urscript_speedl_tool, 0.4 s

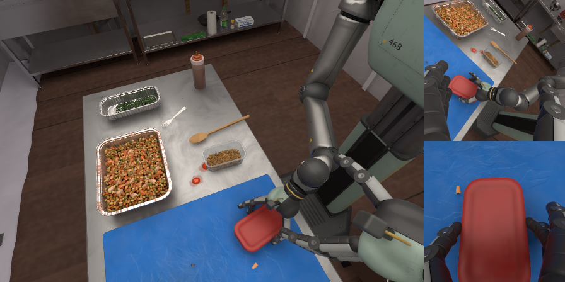R 128 722 192, -52 77 -37, -57 0 82, 92, tips 0 -57 145, 23 81 144, 0 52 147, -23 81 144. L 161 354 131, -43 60 67, 54 -43 72, 126, tips 0 76 145, 23 -74 147, 0 -74 147, -23 -74 147. Camera 772, -3 81 58, 100 4 0

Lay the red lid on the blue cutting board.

speedl(in_tool([-0.011, -0.002, 0.016, 0.00, 0.00, 0.00]), a=5) # right
rq_move(100) # right
set_thumb([0.000, 0.000, 0.000]) # right
set_index([0.000, 0.000, 0.000]) # right
set_middle([0.000, 0.000, 0.000]) # right
set_ring([0.000, 0.000, 0.000]) # right
speedl(in_tool([0.000, 0.000, 0.001, 0.00, 0.00, 0.00]), a=5) # left
rq_move(0) # left
set_thumb([0.000, 0.000, 0.000]) # left
set_index([0.000, 0.000, 0.000]) # left
set_middle([0.000, 0.000, 0.000]) # left
set_ring([0.000, 0.000, 0.000]) # left
